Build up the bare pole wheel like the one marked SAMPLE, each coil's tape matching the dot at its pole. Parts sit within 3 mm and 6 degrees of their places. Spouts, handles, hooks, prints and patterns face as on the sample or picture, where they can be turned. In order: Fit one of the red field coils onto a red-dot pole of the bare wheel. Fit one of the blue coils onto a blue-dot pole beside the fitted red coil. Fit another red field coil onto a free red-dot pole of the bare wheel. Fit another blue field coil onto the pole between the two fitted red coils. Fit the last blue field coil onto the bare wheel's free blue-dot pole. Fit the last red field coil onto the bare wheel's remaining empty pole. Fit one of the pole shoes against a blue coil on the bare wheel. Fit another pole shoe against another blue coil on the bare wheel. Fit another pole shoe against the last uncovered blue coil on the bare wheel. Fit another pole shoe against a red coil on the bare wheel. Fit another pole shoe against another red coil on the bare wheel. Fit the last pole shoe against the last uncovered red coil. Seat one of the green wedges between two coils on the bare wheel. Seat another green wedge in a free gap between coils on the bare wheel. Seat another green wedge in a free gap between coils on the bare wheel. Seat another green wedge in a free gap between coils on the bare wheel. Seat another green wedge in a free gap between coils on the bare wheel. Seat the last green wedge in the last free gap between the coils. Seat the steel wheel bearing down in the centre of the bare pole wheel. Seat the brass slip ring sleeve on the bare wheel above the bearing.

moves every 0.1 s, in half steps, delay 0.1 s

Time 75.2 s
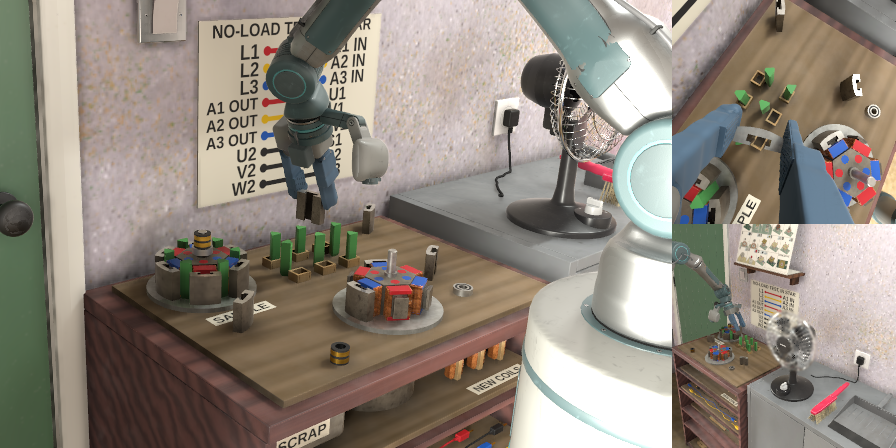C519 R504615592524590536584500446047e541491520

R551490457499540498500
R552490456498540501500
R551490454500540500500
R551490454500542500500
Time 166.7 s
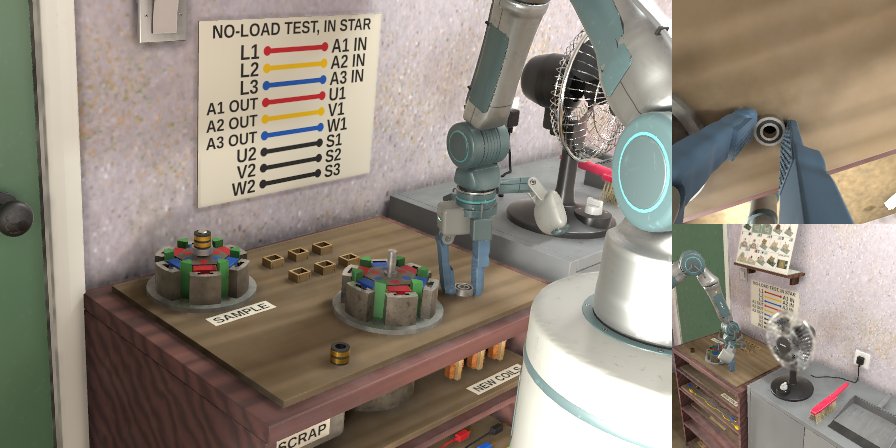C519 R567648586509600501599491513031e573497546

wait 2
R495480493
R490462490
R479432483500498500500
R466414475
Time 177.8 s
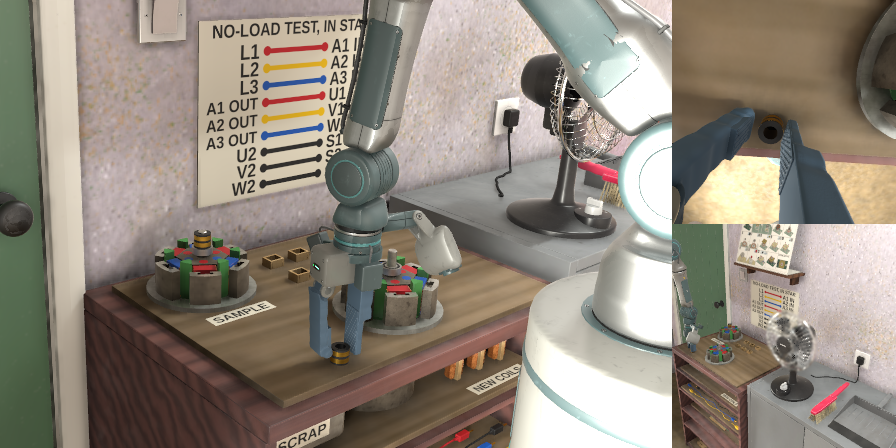C519 R514646522500600500587500550034e535488508

R499506498
hold
hold
hold
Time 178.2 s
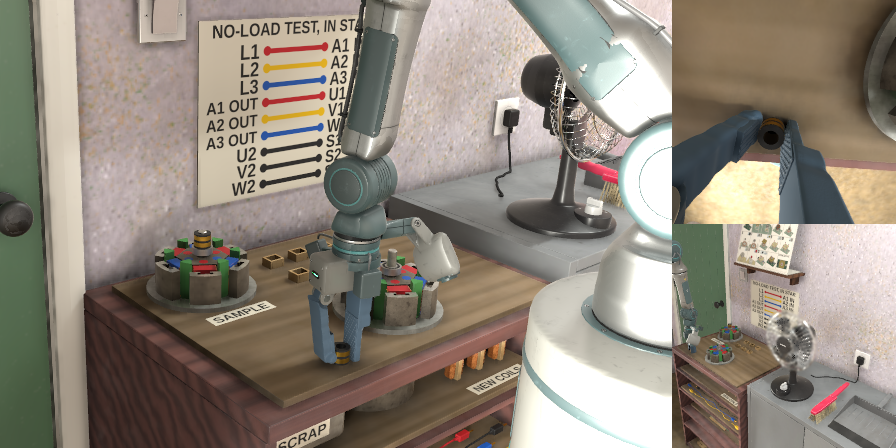C519 R514648522500600500586500551025e533490509

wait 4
R502496499
hold
hold
hold
R506478505500502500500
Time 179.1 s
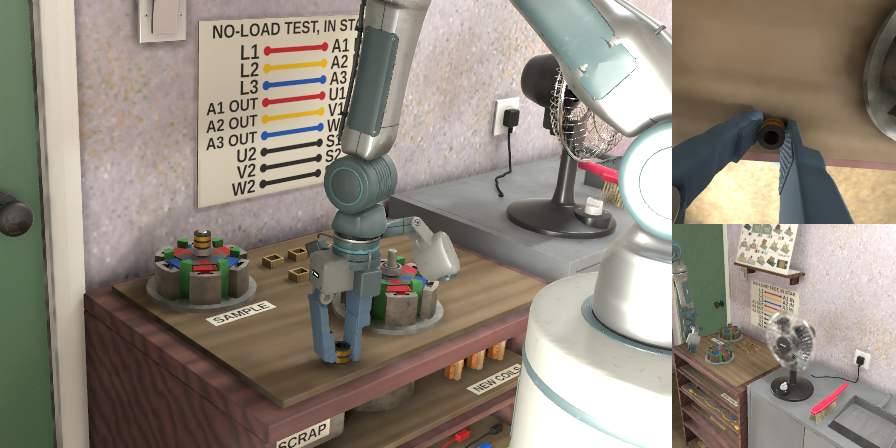C519 R514647522500600500586500551025e533490509

R511458516500504500500
R523436543501510502500
R531426566500514500500
R540422585500516500500
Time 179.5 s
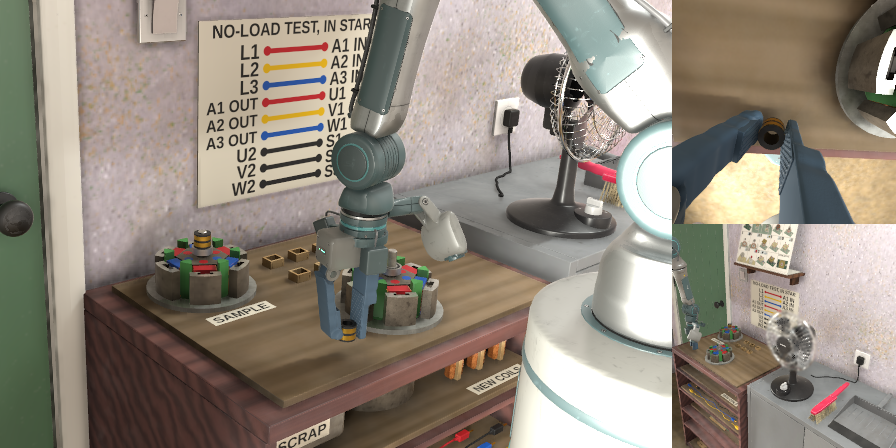C519 R517639528500600500588500547025e539485509

R541426591500518500500
R543430592500520500500
R544434591502520499500
R544450594502520499500
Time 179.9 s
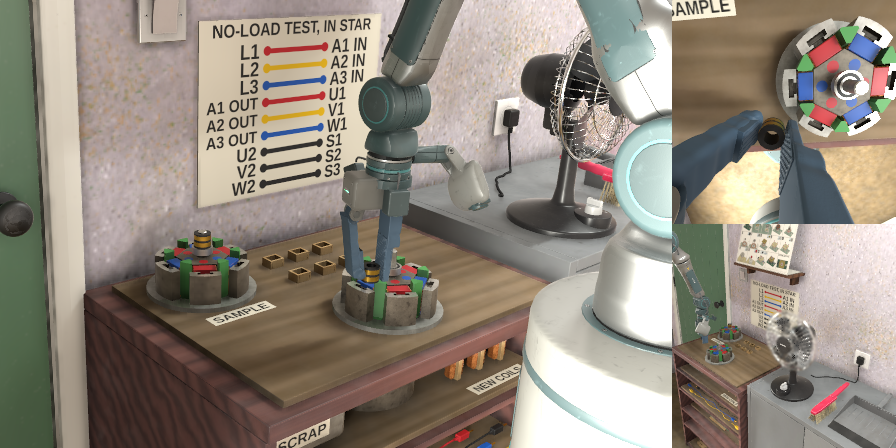C519 R524624546499600499594501535025e555476512

R544472594502518499500
R535500578500516497500
R526514555502512499500
R514514527502506499500
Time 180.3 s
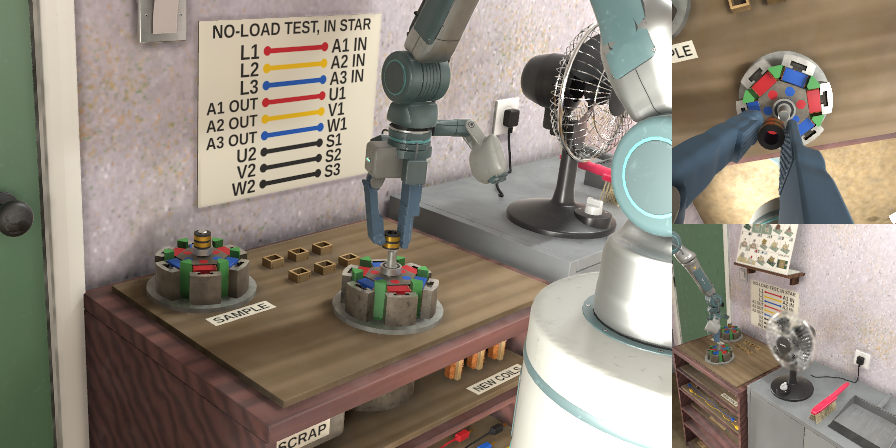C519 R532620563500600499597500524025e563476518

hold
hold
hold
hold
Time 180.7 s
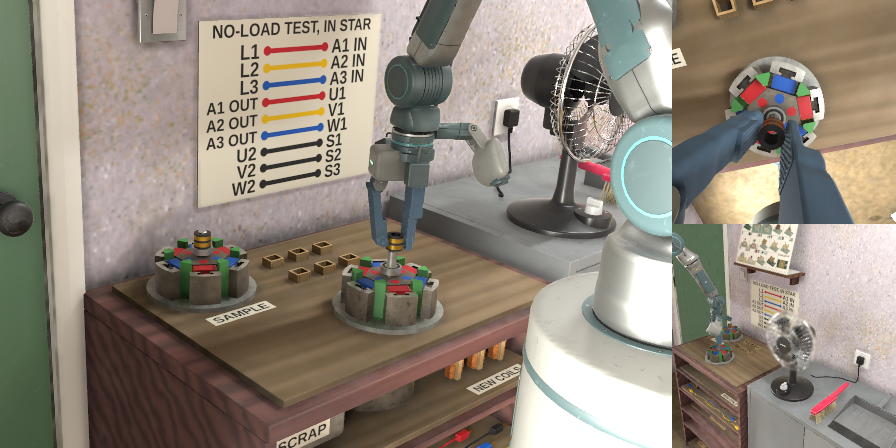C519 R533622565500600500597500522025e563478520

hold
hold
R498498497
hold
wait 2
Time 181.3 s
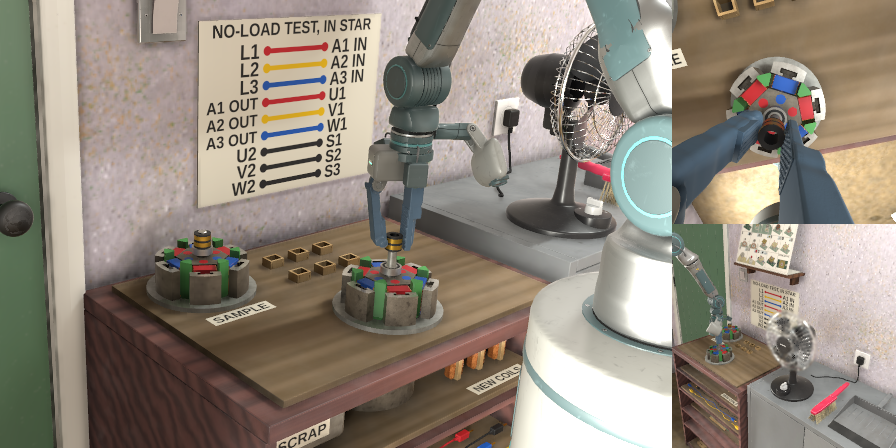C519 R533622565500600500597500522025e562478520

R500500497
R499502496500502500500
R499506496
R500508497
R502512496
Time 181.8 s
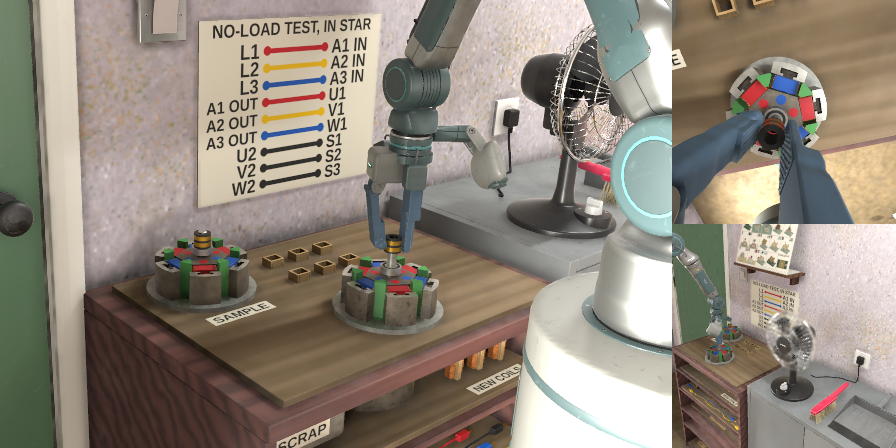C519 R533623565500600500598500522025e562478521

R502520496
R502524496
R502526496
R501524494
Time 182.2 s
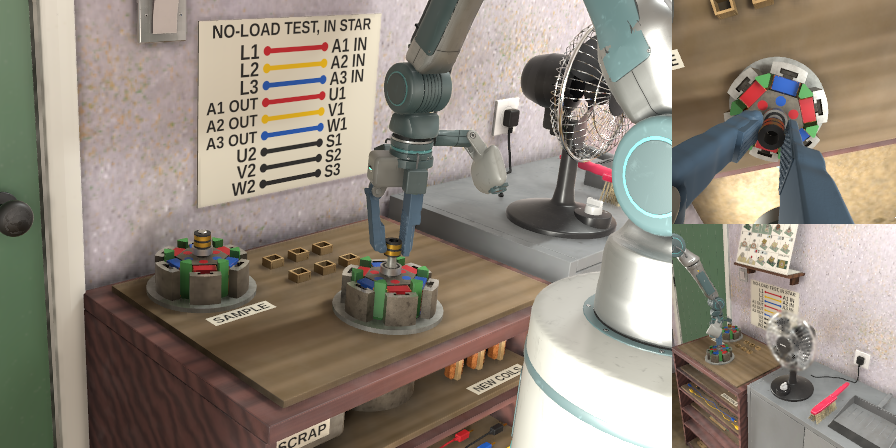C519 R533624565499600500598501521025e562479522

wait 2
R501520494
hold
R501514494
R501504494
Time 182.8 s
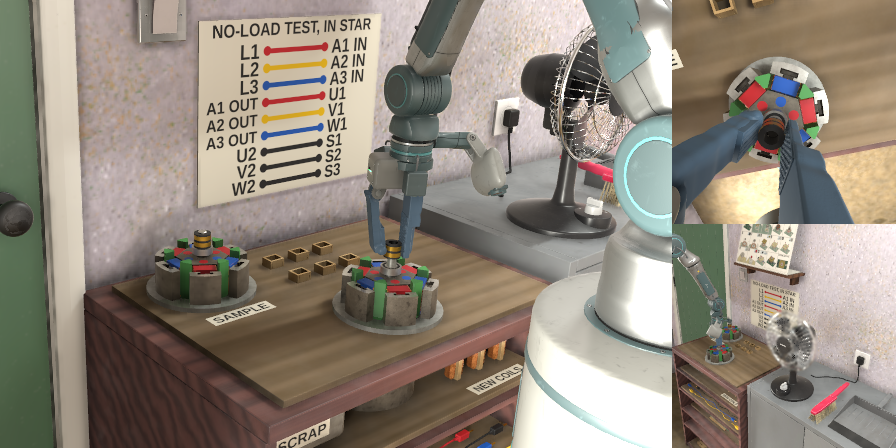C519 R533625565499600500598501521025e561480523

R501500494499500498510
R501498494499500498509
hold
hold
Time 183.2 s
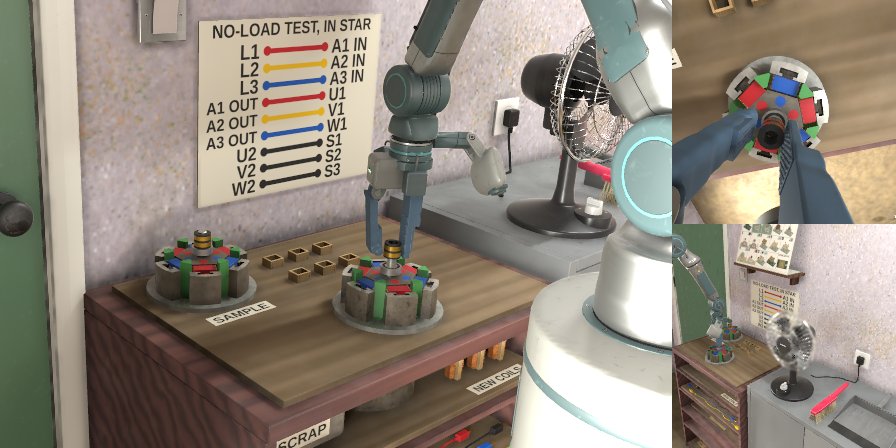C519 R533625565500600500598501521031e561480522

hold
R502496496
R502482496
R503460498
R503436498502500499500
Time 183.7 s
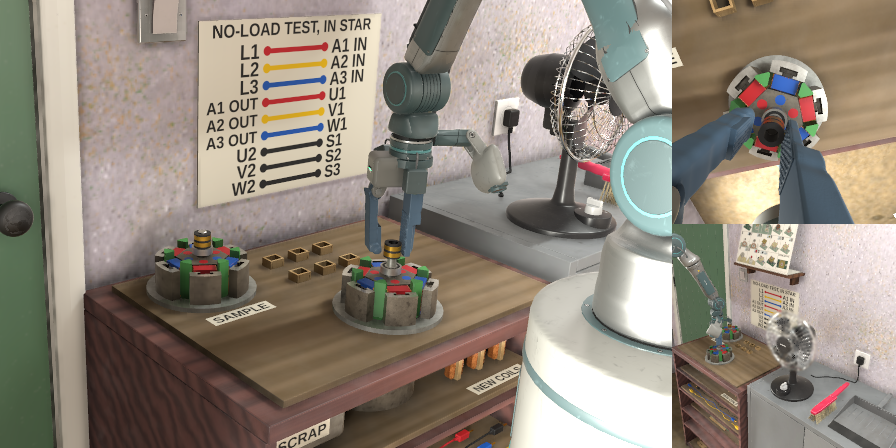C519 R533624565500600499598500521034e562479522

R502416496503500493500
R499428496503500483500
R497464495505498472500
R494510499509500464500
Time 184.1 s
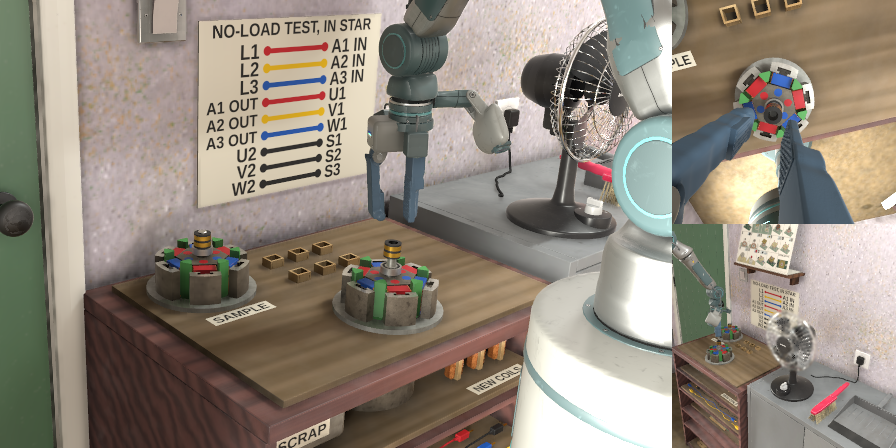C519 R534610565505600501598495521034e565472513

R494538499511500460500
R496542498509500464500
R499534496507500471500
R500520497505500482500
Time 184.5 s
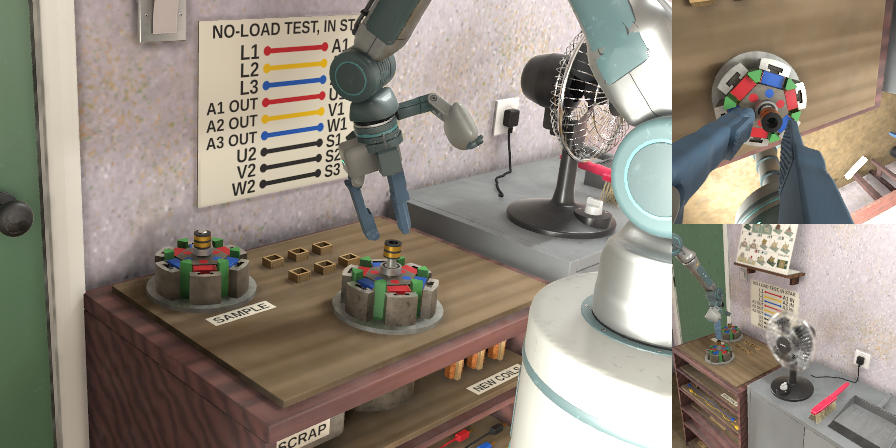C519 R532616565532594507592467521034e554479516

hold
R502500499
hold
R502498499500500500480
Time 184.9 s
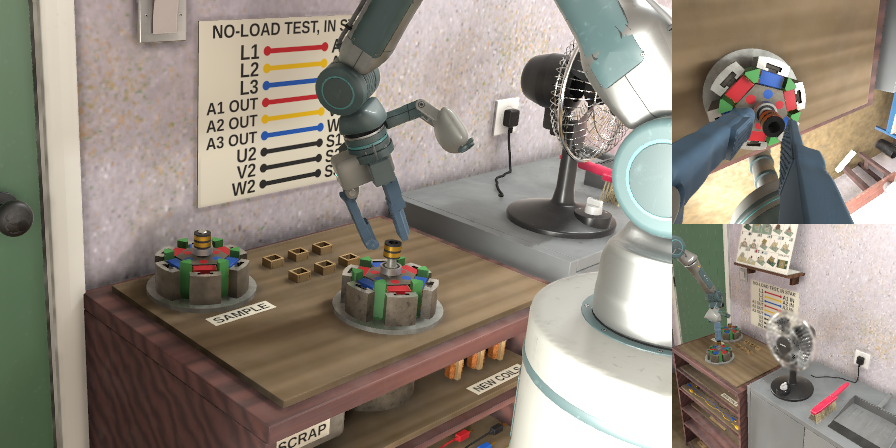C519 R532618565537592508590462520034e549483517

hold
R500498497
hold
hold
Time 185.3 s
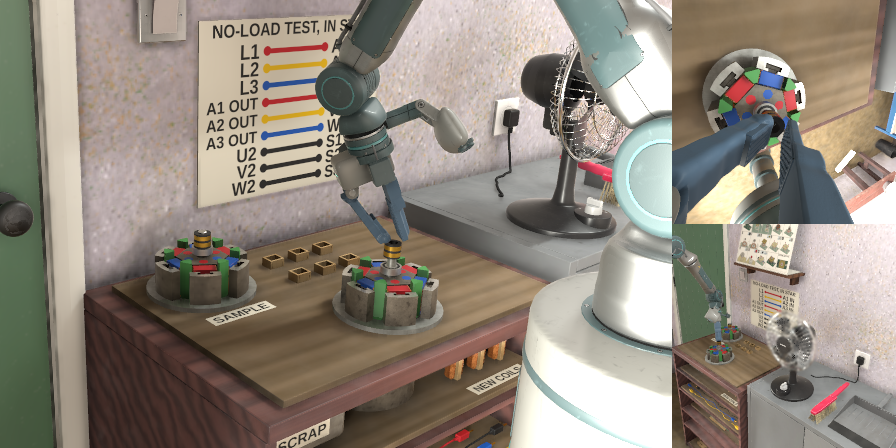C519 R532618565538592508590461520014e549483517

hold
R502500499
R502504499
R502508499
R500510497
R500510497
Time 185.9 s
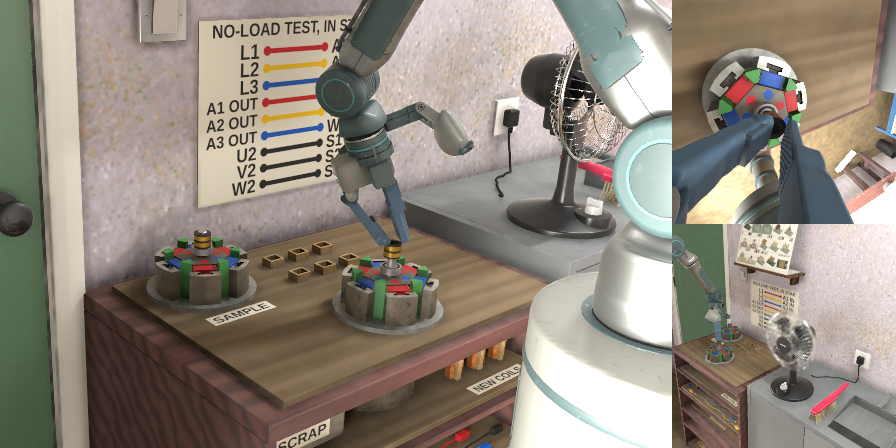C519 R532619565538592508590461520014e549483518

R503512498
R503516498
R503520498
R503526498
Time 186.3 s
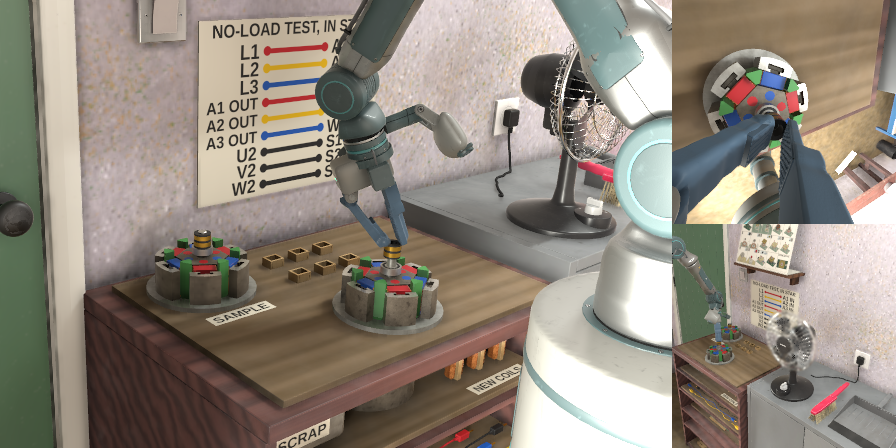C519 R532620565537592509590462520013e548484518

R503530498
R503532498
R503530498
R503530498
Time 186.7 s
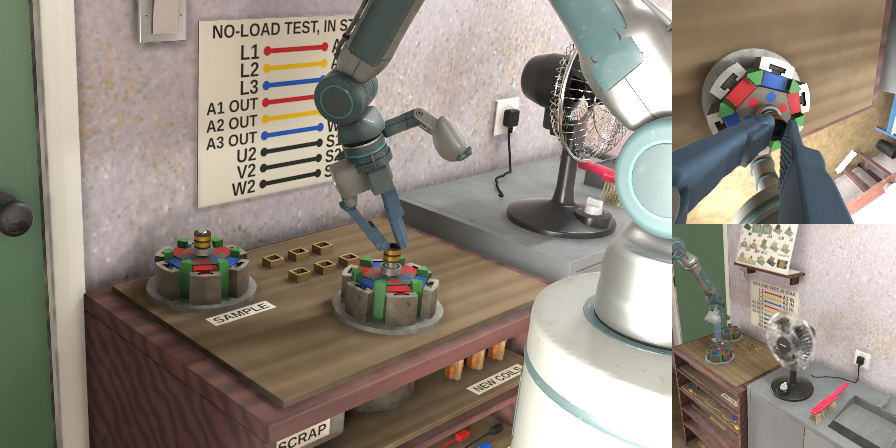C519 R532621565538592509590461520013e547485519

R503530498
R503530498
R503530498
R503530498
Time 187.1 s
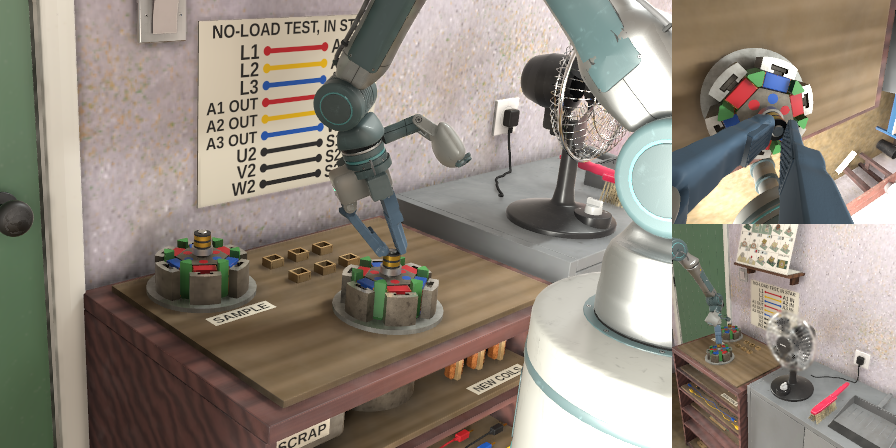C519 R532624565538592509590461520013e546486520

hold
R503530498
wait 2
R503512498
R503494498
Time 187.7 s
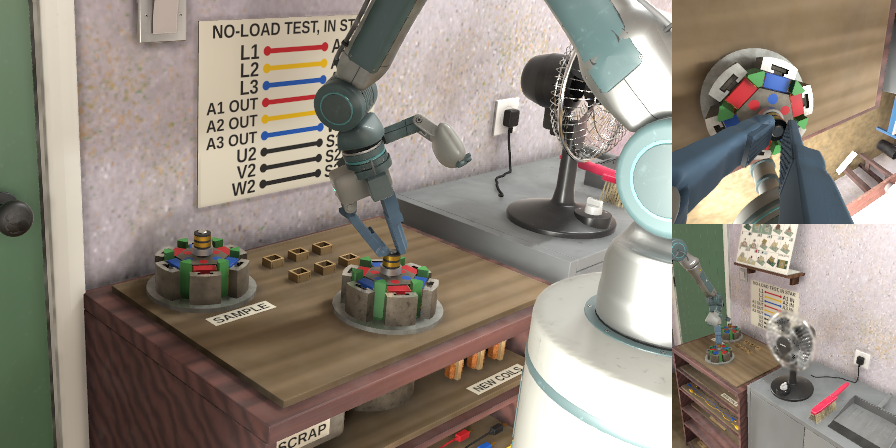C519 R532624565538592509590461520013e546487520

R503480498
R504466495500500503500
R506450491499500508500
R504440488497500517536
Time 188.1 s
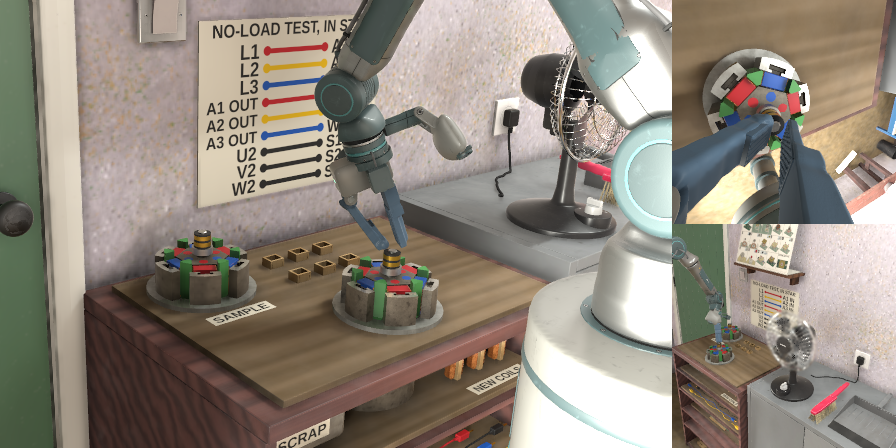C519 R532620565537593508590462521014e548484518

R500440486495500528500
R499446481492500535500
R499452481491500536500
R497454482491500536500
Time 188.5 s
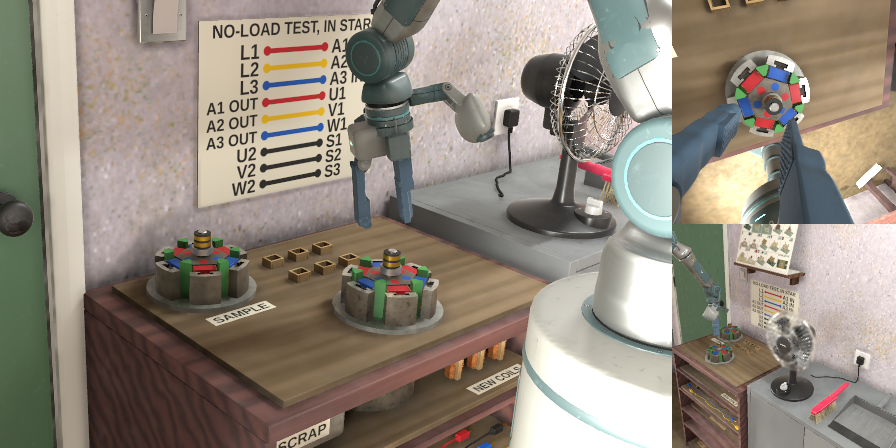C519 R532608562518598504596482522050e559474512

R497464485493500529500
R500474490497500519500
R500488493
hold
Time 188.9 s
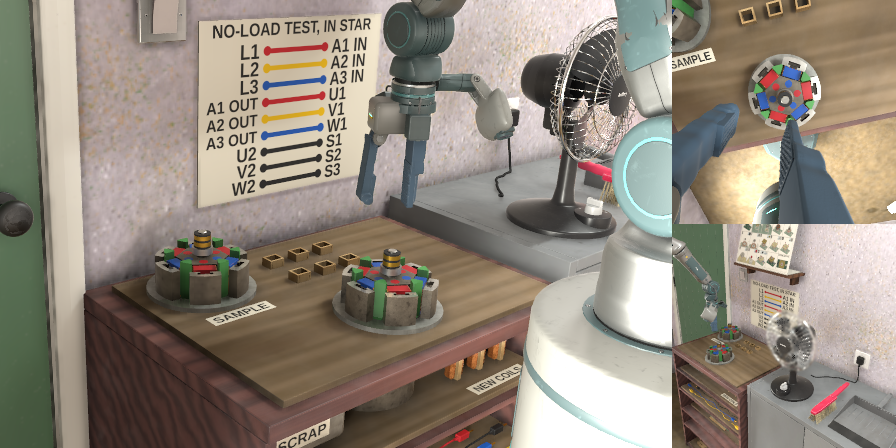C519 R532603560501600501598499522050e569468506

hold
hold
hold
hold
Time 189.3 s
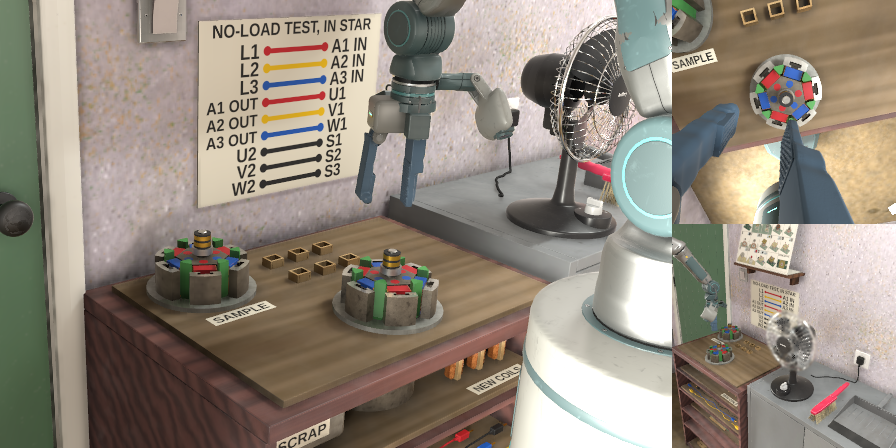C519 R531602560500600500598500522050e569467506

hold
hold
hold
hold
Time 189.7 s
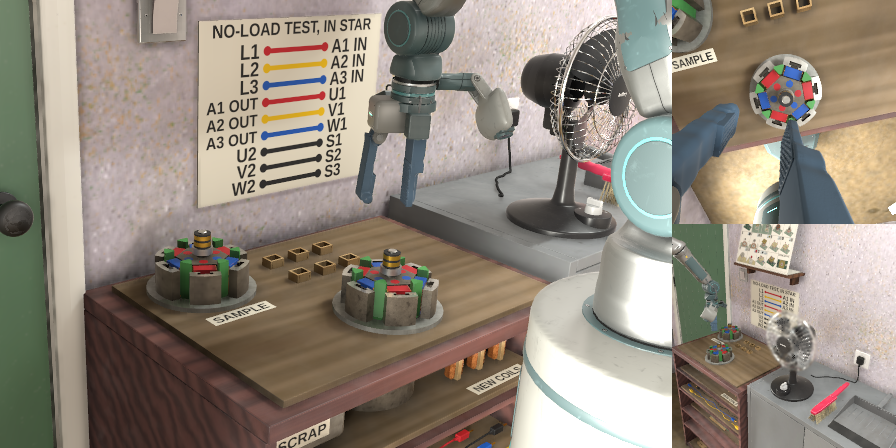C519 R531602560500600500598500522050e570467506

hold
hold
hold
hold
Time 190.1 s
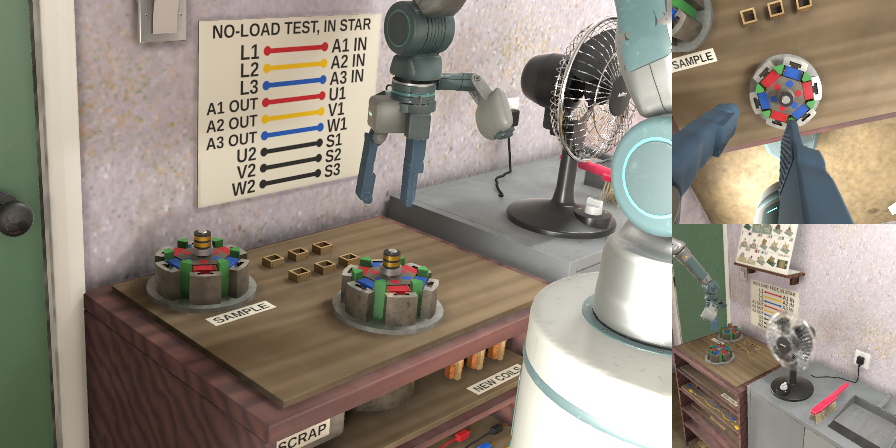C519 R531602560500600500598500522050e569467506

done
